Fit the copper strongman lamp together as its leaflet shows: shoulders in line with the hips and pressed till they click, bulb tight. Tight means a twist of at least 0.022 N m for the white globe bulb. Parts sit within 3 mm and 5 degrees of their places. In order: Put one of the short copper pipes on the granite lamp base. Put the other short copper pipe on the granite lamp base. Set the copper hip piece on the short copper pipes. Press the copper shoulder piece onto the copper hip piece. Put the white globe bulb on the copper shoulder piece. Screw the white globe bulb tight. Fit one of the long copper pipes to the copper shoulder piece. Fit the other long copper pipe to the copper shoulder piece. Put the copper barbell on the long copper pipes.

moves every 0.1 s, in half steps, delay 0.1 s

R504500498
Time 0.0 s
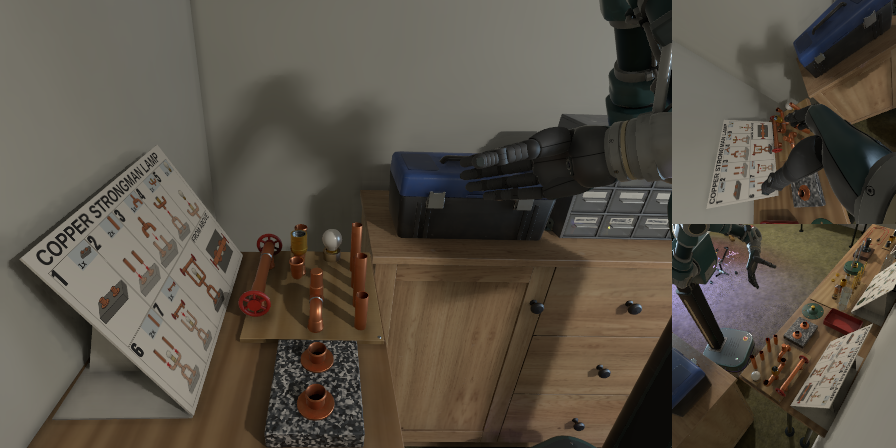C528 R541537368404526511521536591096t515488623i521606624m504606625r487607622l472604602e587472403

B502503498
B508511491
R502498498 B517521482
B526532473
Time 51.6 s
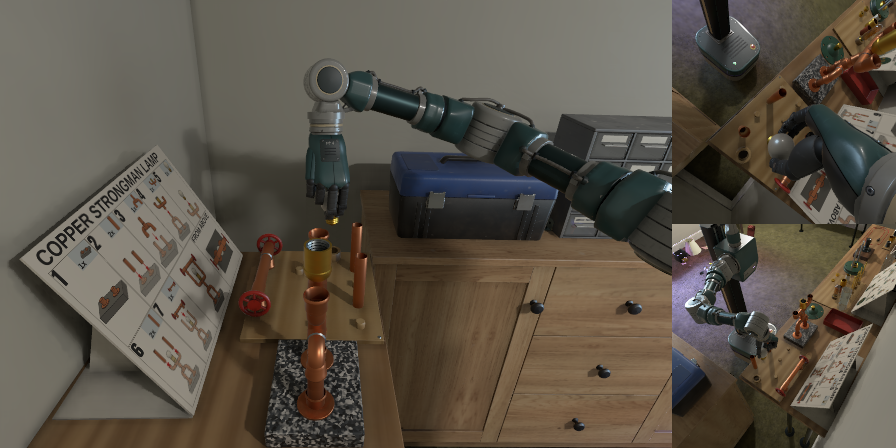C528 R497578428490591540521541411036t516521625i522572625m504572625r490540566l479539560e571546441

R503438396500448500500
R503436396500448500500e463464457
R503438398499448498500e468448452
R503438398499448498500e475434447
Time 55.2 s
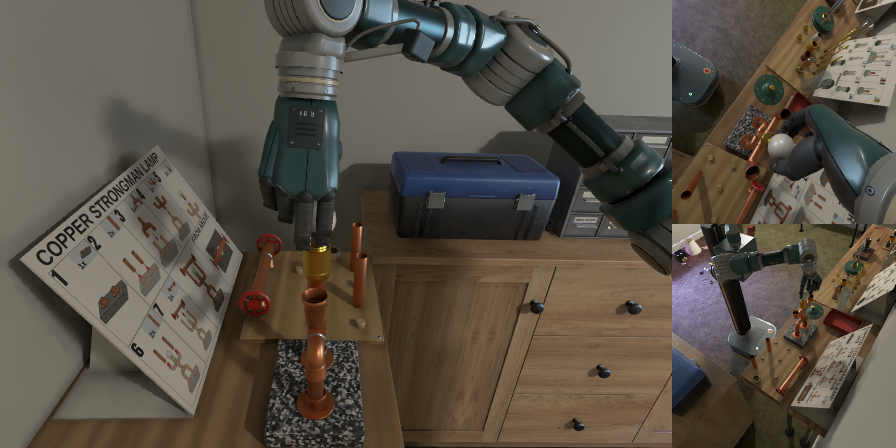C528 R493551355502590543487543410036t516520625i522571625m504572625r490540566l479539560e557510403

R492500502498618501500e509496510
R493500504500618500500e511490503
R495500504500618500500e507494502
R497498503501618502500
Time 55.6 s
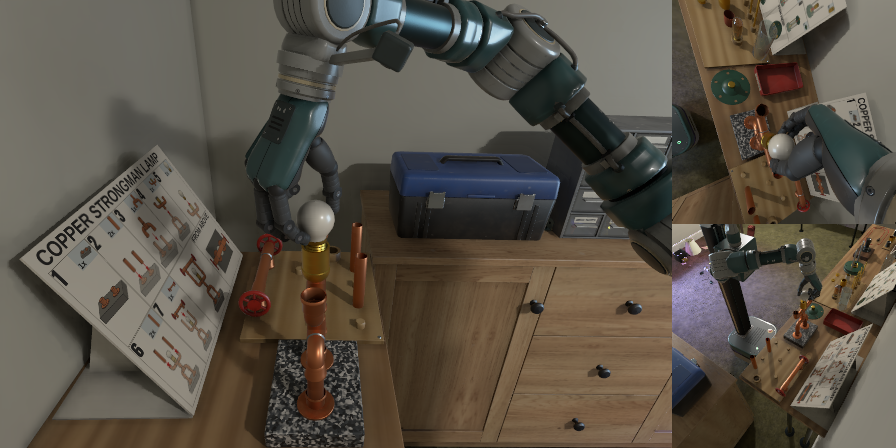C528 R493551356533590527426542448036t515520625i522571625m504572625r490540566l479539560e559509404

R498498507501618502500e503498501
R501500508500618500500e498502501
R503500510498620501500e497502499
R504498507500618500500e505490488
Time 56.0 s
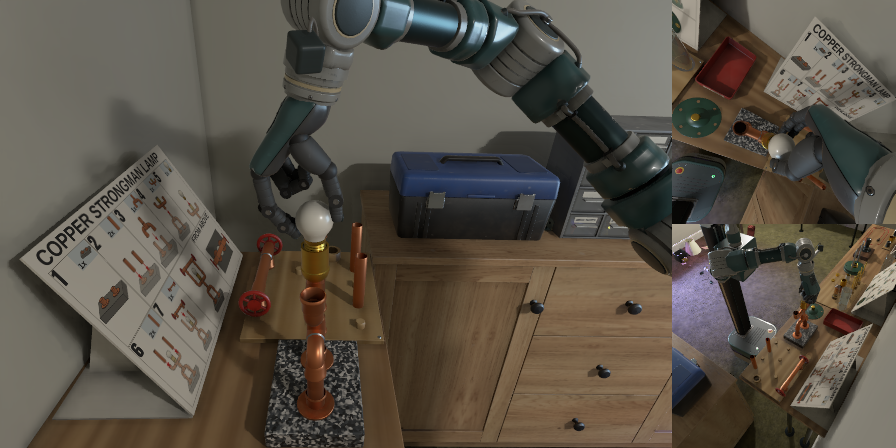C528 R492551356542591495411542520036t515520625i522571625m504572625r490540566l479539560e560507405

R508498506500618500500e506482479
R510498505500618500500e507478475
R512498505500618500500e503484478
R511498503499618498500e493498483
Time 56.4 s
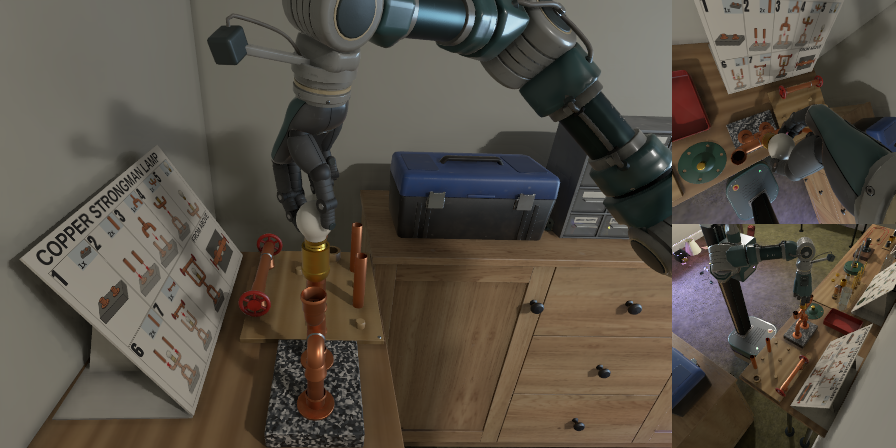C528 R493552357524591465455542578036t515521625i522571625m504572625r490540566l479539560e562504402

R511500501499618498500e493500483
R513500500499618498500e496494480
R514498498500614500500e502490479
R511498496500596500500e500492481
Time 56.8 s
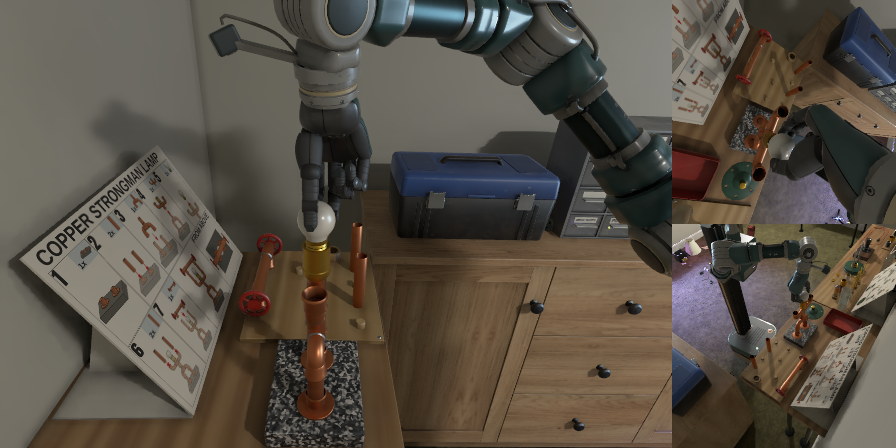C528 R494552357491590458527542586036t515521625i522572625m504572625r490540566l479539560e562503398

R507498496500570500500
R505498496500538500500
R504498499500514500500
R504498499
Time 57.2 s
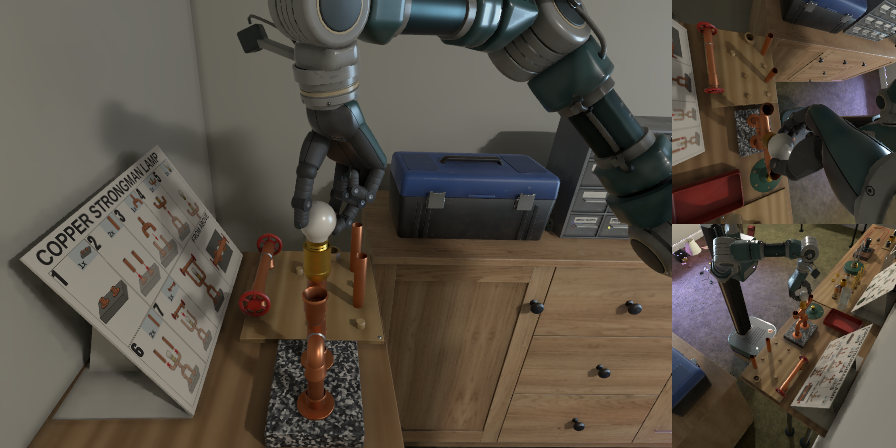C528 R494552357475591466560542568036t515521625i522572625m504572625r490540566l479539560e562501395

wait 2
Rt500501500i499500500
R501498497500498500500t499500500i500499500
R501498497500494500500t500499500i500501500m500501500
R502498499500488500500t500499500i500501500m500502500
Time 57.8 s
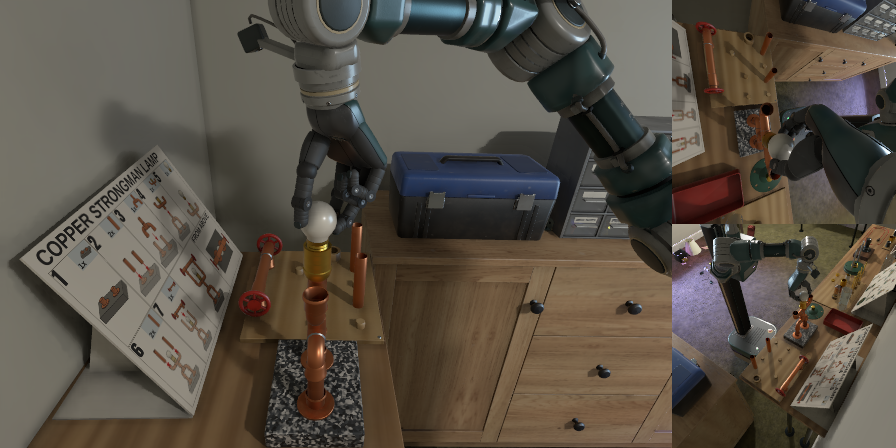C528 R494552357475591466560542568038t515519625i522573626m504572625r490540566l479539560e562501395

R502498499500472500500t500498500i500502500m500503500
R500500500500448500500t500497500i500502500m500503500
R496500499500418500500t500493500i501507500m501507500e496510514
R494500500501394502500t500495500i501506500
